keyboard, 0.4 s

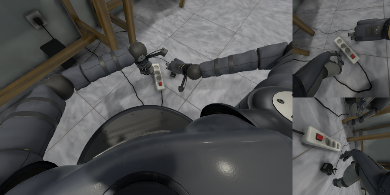R 192 596 458, 29 81 51, -87 0 50, 70, tips 15 4 124, 24 90 126, 6 89 125, -10 41 66, -22 39 60. L 26 535 349, 20 89 -41, -5 -41 -91, 0, tips 33 -78 94, 29 -110 121, 5 -40 64, -10 -38 59, -22 -37 55. Camera 698, 0 92 40, 100 0 0

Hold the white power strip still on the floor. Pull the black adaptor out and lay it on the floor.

R> a6 r25 s9
